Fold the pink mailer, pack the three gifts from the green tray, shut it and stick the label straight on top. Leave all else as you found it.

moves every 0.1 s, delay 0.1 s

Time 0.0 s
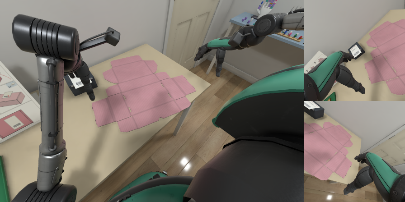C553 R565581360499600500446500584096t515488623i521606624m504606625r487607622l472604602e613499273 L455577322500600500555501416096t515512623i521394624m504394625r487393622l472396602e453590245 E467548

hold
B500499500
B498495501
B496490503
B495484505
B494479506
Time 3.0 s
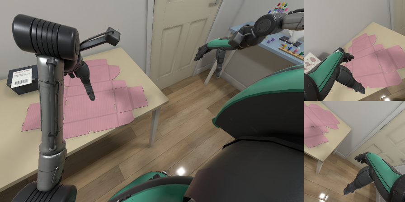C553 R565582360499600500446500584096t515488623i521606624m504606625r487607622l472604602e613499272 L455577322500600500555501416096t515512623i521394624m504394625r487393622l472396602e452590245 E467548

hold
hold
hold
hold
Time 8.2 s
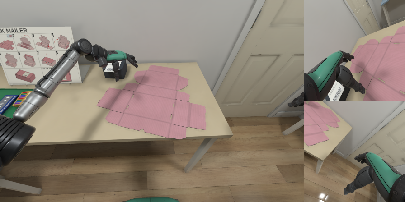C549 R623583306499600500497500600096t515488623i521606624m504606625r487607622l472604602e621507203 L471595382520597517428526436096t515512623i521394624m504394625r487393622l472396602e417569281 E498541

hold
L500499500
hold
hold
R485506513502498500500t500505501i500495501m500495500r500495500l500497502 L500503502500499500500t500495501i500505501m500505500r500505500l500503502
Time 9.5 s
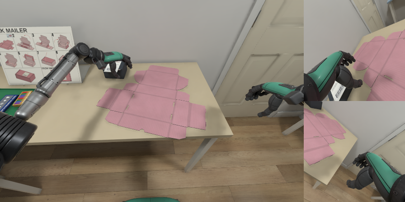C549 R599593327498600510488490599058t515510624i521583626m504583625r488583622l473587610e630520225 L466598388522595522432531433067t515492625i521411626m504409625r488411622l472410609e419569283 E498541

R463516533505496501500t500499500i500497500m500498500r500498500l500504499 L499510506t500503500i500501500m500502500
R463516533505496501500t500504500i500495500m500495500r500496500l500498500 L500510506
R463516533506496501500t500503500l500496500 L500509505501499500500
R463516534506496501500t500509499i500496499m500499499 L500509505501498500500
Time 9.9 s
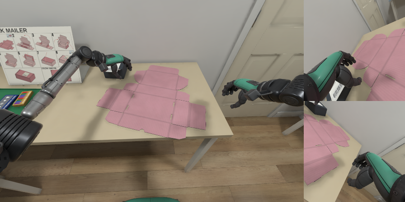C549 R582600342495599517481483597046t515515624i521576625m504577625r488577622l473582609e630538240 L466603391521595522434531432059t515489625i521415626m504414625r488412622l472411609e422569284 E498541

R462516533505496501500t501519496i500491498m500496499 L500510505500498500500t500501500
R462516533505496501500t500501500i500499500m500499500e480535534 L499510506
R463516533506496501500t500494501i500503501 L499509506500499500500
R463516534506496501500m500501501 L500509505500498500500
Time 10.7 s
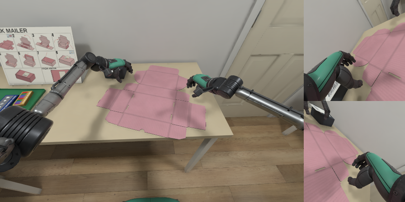C549 R554612368491596528472470591040t515520624i521574625m504575625r488575622l473577609e614565265 L465611395520595523436531429065t515493625i521414626m504413625r488412622l472411609e427569286 E498541

hold
hold
hold
hold
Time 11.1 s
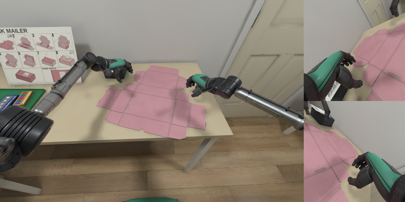C549 R553612369491595529471469591040t515520624i521574625m504575625r488575622l473577609e614566265 L465611395520595523436531429065t515493625i521414626m504413625r488412622l472411609e427569286 E498541

L499500501
hold
L500499500
hold
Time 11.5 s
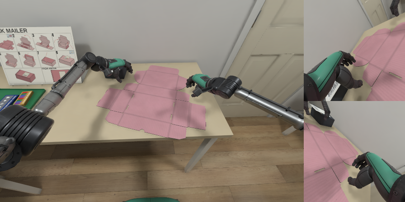C549 R553612369491595529471469591040t515520624i521574625m504575625r488575622l473577609e614566265 L465611396520595523436531429065t515493625i521414626m504413625r488412622l472411609e428568287 E498541

hold
R501514501 L501506498505502503500
R502527502500500499500 L502513497509504506500
R501530501 L502518496511505508500
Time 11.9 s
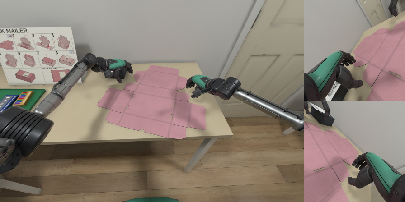C549 R553616370491595529471470591040t515520624i521574625m504575625r488575622l473577609e614566265 L465612395518595527434532432065t515493625i521414626m504413625r488412622l472411609e427569286 E498541

R500521500 L502517496510505508500
R500511499 L502519496507503506500
L501518496504501503500
R502505499499497500500 L500512490500497500500
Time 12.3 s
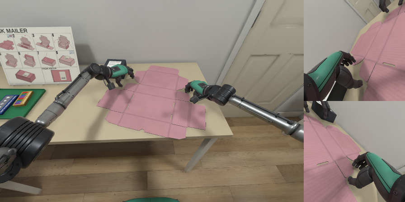C548 R554622370491595529471469591038t515521624i521574625m504575625r488575622l473577609e612570265 L466620395511592537428533439065t515493625i521414626m504413625r488412622l472411609e426575283 E498541

R503504500499494500500t500497501 L500505482497494498500
R504504500500492500500 L501501476495492497500
R505504500500491500500t498495501 L502501475495492496500
R506504500500491499500 L502501476495491495500t501502500e480508481
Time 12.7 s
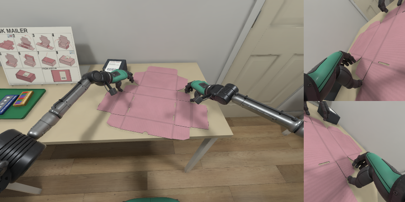C549 R554622370489595528465470589037t517522624i521574625m504575625r488575622l473577609e613567266 L466622388510593535433532434064t514492625i521414626m504413625r488412622l472411609e421579276 E498541

R506504500500492499500t497493501 L502501476495491495500t502502500
R506504499500492500500t496493501 L502501476495491495500
R506504499500492500500t496492501 L502501475495492495500t503501500
R506504499500491500500t496491501 L503501475496492495500t504501500
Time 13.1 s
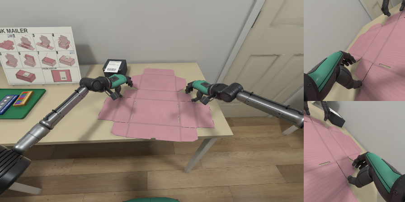C548 R556622370485595526453470583037t516523624i521574625m504575625r488575622l473577609e614562267 L467622377513594530445532423065t513493624i521414626m504413625r488412622l472411609e414583268 E498541

R505502500500492500500t496491501 L503499477496492495500
R505492502500495500500t496491501 L503488481498495496500t504501500
R503483504499497499500t497491501 L503476484500499498500t504500500
R495483504497495499500t499497500 L506475473503504498500t501499500
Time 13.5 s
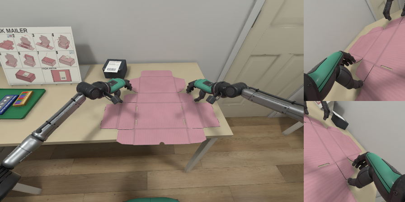C549 R557620370483595525446470579044t513515625i521574625m504575625r488575622l473577609e615559268 L468619368516595528454532418066t516494624i521414626m504413625r488413622l472411609e410586260 E498541

R485491502495492498500t502504499 L510482459505506497500t499499500
R479497501493490498500t502506499e487500517 L513489450505507496500t498499500
R478498501493489498500e485500519 L514489450505507496500
R479498502493489498500t501502500 L514489450505507496500
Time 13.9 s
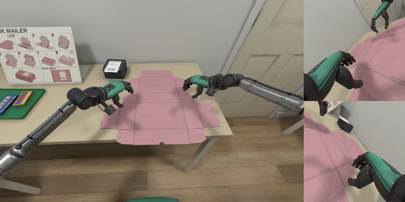C549 R551617371483597515437477574041t514518624i521574625m504575625r488575622l473577609e612558272 L472611352522592533449540424065t516493624i521414626m504413625r488413622l472411609e403587250 E498541

R480499501493489498500 L515489450505507496500
R480499501493489498500 L516493450505507496500
R479498501493490498500 L517498450505507495500
R478499502492490498500 L518503450506508494500
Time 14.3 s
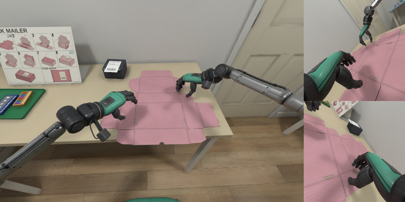C549 R543617371484599503425486565040t515519624i521574625m504575625r488575622l473577609e605559280 L479608331530588537445548432065t515493624i521414626m504413625r488413622l472411609e395585236 E498541

R479500502493489498500 L519505451506508494500
R479503501493489497500 L520507451506507494500
R480504500494489497500 L520509453505506494500
R480505500494489497500 L517520462504505496500
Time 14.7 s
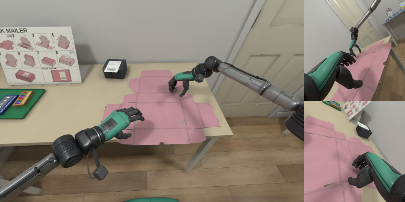C549 R535617371488599491416495553040t515519624i521574625m504575625r488575622l473577609e594559287 L487610311541581541443558442065t515493624i521414626m504413625r488413622l472411609e393583221 E498541

R481505500495489497500 L513529473502503498500
R487503500497493498500 L507523486501502499500
L503509495
hold
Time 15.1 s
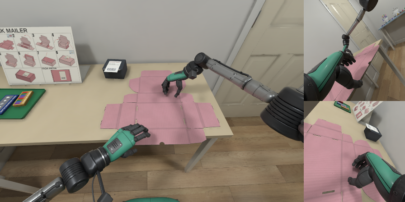C549 R529618371493598484410500543040t515519624i521574625m504575625r488575622l473577609e583559293 L492618302545578542442562447065t515493624i521414626m504413625r488413622l472411609e395584212 E498541

hold
hold
hold
R501514499500501500500 L502517507
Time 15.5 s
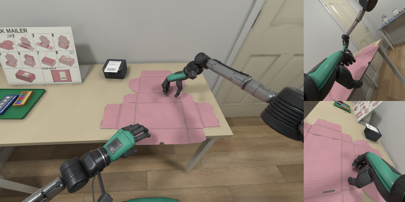C549 R529618371493599484410500543040t515519624i521574625m504575625r488575622l473577609e583559293 L492618302545579542442562447065t515493624i521414626m504413625r488413622l472411609e394584213 E498541

R501525498 L505532515500501500500
R501522498500501500500 L509527523
L511508527500501500500
L508488520
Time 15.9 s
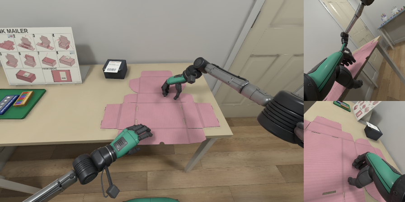C548 R528623371492599486410499544039t515519624i521574625m504572624r488573621l473577609e582562294 L495627309546578542442562448065t515493624i521414626m504413625r488413622l472411609e397587220 E498541

Rm499503502r499503501 L503474510
L501463506499500500500
Rm499504502 L501458510499500501500t498497500
Rm500504503r500504501 L501453516498500502500t498496500
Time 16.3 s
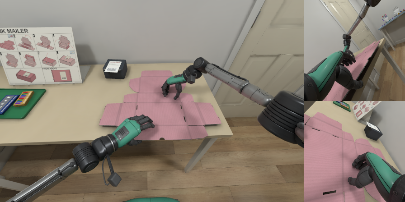C548 R528623371492599486410499544039t514520624i521574625m504573624r487573621l473577609e582562294 L496617313546579541441561447067t516496624i521414626m504413625r488413622l472411609e397588225 E498541

Rm500505503 L500451520498500502500
Rt501499500r500504501 L500450524498500502500t497495501
L500452527499500502500t497495501
Rm499506503 L500454531499500502500t498495501
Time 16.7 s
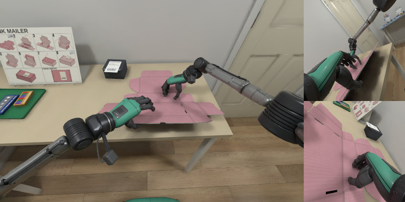C548 R529622371492599486410499544039t515520624i521574625m504573624r488574621l473577609e582562293 L496597321543581539440558445067t515495624i521414626m504413625r488413622l472411609e396586234 E498541

Rr500504501 L500457535499500502500t499495500
L500461540498500502500
Rm499507504r499504501 L499469537
L500494512500495500500
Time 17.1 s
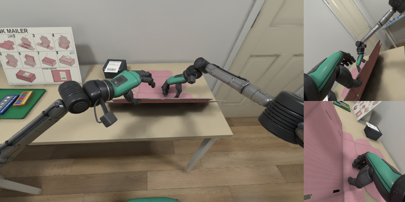C548 R528622371492599486410498544039t515520624i521574625m504573624r488574622l473577609e582562293 L496580335541583537438555444063t514491625i521414626m504413625r488413622l472411609e399583251 E498541

L502520484501490499500t500499500
Rt501499501m498509504 L503535467501487498500e511532452
L503537466502486498500t499500500e517534444
Rt500499501r500502500 L505540472501485499500t500501500e527533442
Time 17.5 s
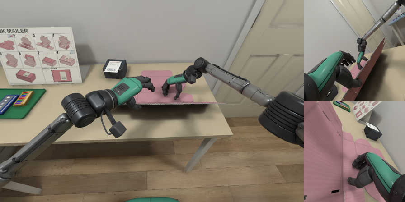C548 R529622371491599487410498544039t515519625i521574625m504572625r487576622l473577609e583562293 L496588328537582543447557437063t514491625i521414626m504413625r488413622l472411609e402588246 E498541

R502509498t500497500i500502500m499512503r500504500l500502500 L508544478500485500500
R501495494502496497500t500490500i500508500m499519503r501510499l500508500e512493498 L509546481500484501500
R499481486505491496500t500483499i500513500m499523502r501511500l500513499 L509546482500483501500t501501500
R495478474506487497500t500483499i500516500m499529498r500514499l500512498 L508543483500483500500
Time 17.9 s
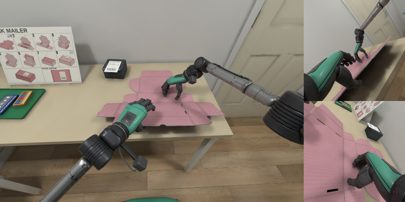C549 R529621369494599488409499541054t515513625i521579625m503585628r487584622l472583610e584561292 L499605318527582551462558428064t514492625i521414626m504413625r488413622l472411609e415600222 E498541

R494483464505486499500t500484499i500515500m501514497r500513500l500512497 L507539484500484500500
R493492458503485500500t500490500i500511500m501504498r500510500 L504526489500489501500
R493494461503485500500i500507500m501496500
R495497476501490500500l500503498
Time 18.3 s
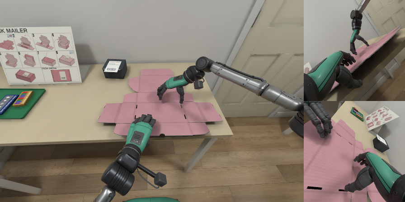C548 R526615355498600495402499522090t515495624i521598626m504602625r488599622l472597606e595559287 L501618314518582555476558422064t515493625i521414626m504413625r488413622l472411609e435603201 E498541

R498499491l500503499
L500500500
hold
hold
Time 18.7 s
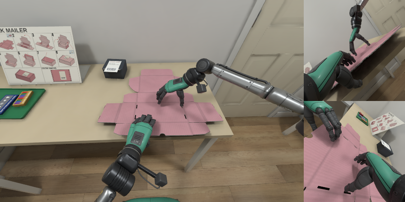C549 R526615350498600495401499516090t515494624i521600626m504600625r488599622l472600605e599559285 L501618313517582555476558422064t515493625i521414626m504413625r488413622l472411609e436603200 E498541

L500500500
hold
Le487501510
Le474501521
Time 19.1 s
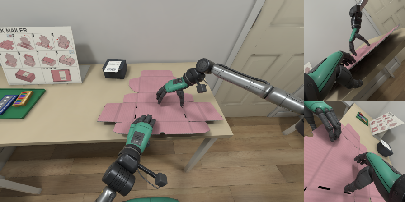C549 R526615350498600495401499516090t515494624i521600626m504600625r488599622l472600605e599559285 L501618313517582555476558422064t515493625i521414626m504413625r488413622l472411609e436603200 E498541

L500500500e467499527
Le468497530
R500503499 L501500500500498500500e476497526
R500516499 L503500500500491500500e504504509
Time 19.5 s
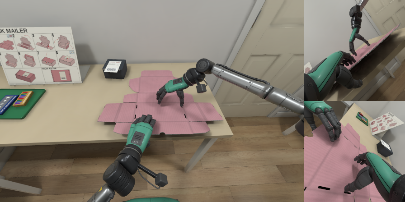C549 R526615350498600495401499516090t515494624i521600626m504600625r488599622l472600605e599559285 L501618314517582555476558422064t515493625i521414626m504413625r488413622l472411609e425603210 E498541

R500528499500501500500e496508500 L506499500500484500500
R500530499 L508500500500480499500
R501522499 L507497502500481500500e537507498
R501515499 L504486510500489500500e519506516
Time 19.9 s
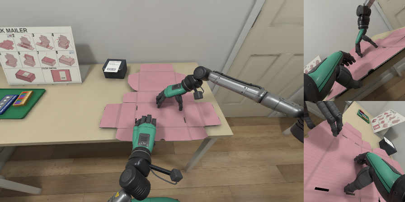C549 R525623351498600495401499517092t516492624i521600626m504599625r488599622l472600605e597561285 L503618314505581558494558419067t514495624i521414626m504413625r488413622l472411609e433605210 E498541

Rt499503501 L501475520500496500500e504506532
Rt499504501 L500473528t502494500e501505538
R502513499t499505501 L500476533t502491501e503503538
Rt499506501 L500484537t503490501e500500542
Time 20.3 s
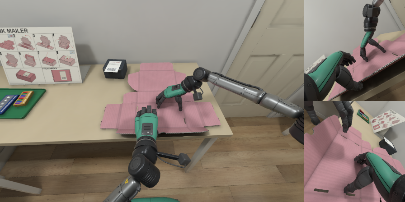C548 R525623351498600496401498517093t516491624i521600626m504599624r488599622l472600605e597562286 L503610321501581558499558419071t513499624i521414626m504413625r488413622l472411609e437607220 E498541

L500492539t503489501e499498540
Rt498506501m501501502 L499502540t504487501e505498529
Rt498507501 L500507536t504487501e510499517
L500506523t505486500
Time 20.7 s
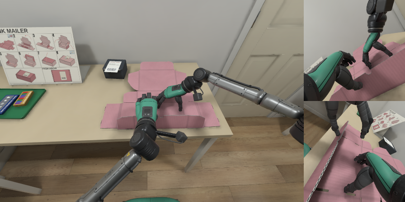C548 R525624351497600496402498517093t516492624i521600626m504599624r488599622l472600605e597562285 L503608336501582558499558418069t513498624i521414626m504413625r488413622l472411609e438607234 E498541

Rt498507502 L498502508500502500500t504487500
Rt498507502m501500502 L492497490497508500500
Rt497508502 L486495477495515501500
L480498474494520501500t499497500
